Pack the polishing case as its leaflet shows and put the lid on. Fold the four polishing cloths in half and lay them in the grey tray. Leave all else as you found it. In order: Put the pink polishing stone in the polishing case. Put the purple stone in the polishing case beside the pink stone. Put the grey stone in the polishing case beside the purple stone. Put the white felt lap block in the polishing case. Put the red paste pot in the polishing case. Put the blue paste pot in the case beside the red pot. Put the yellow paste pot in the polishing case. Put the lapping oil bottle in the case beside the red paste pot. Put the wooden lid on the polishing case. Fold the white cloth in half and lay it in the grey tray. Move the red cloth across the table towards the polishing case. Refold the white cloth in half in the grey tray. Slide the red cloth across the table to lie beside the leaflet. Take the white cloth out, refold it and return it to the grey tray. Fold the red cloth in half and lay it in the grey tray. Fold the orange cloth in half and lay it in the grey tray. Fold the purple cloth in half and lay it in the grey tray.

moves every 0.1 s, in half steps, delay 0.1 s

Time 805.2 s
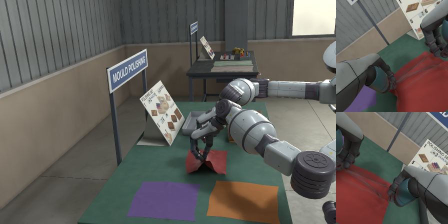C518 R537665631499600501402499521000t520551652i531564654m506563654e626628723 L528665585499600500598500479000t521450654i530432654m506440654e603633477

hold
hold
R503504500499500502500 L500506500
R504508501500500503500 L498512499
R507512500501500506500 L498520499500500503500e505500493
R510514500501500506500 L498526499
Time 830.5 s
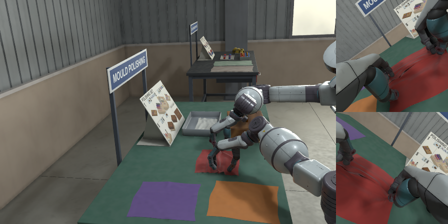C518 R553677628499600501402499521000t522551652i529568654m506566653e630639726 L549677579478597505595522480046t522475654i530409655m506409655e619642460

L511502498
L514502498
L517502497t499502500
L521502498
L524502497
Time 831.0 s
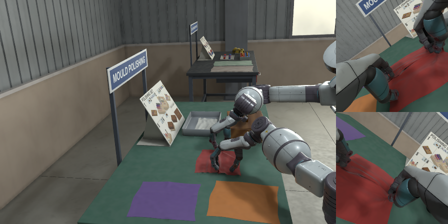C518 R553677628499600501402499521000t522551652i529568654m506566653e630639726 L552677578478597505595523480045t521474652i530409655m506409655e620642459

L524502497
L524502497t500503501
L524502497
L522502496
L521504495t500504501
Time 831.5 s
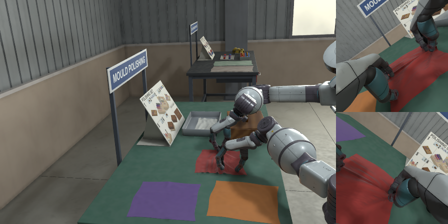C518 R553677628499600501402499521000t522551652i529568654m506566653e630639726 L558677577478597505595523480045t521474653i530409655m506409655e622642457

L518504495
L514504498t500505501
L510502500t499506501
Lt499507501
Lt499507501
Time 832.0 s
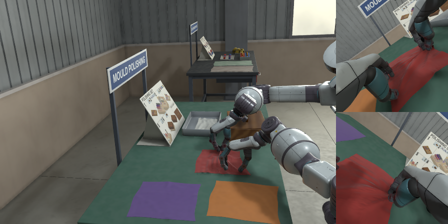C518 R553677628499600501402499521000t522551652i529568654m506566653e630639726 L562677577478597505595523480044t522473653i530409655m506409655e624642456

L500504500t499507501
Lt499507500
L500500500t499507500
L500496500t499508500
L497492500500500497500
L492486501497500493500t500501500
L485482504497500490500t501496500
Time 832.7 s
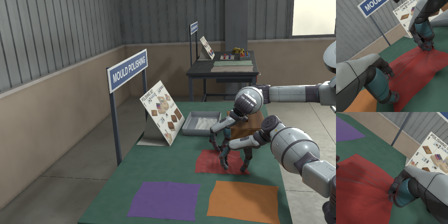C518 R553677628499600501402499521000t522551652i529568654m506566653e630639726 L561676577479598504596521480052t520481654i530409655m506409655e624642456

L478486507498500489500t501495500
L474492506500500490500t501496500
L472498505498500489500
L474500506498500489500
L471498507497500490500t500499500
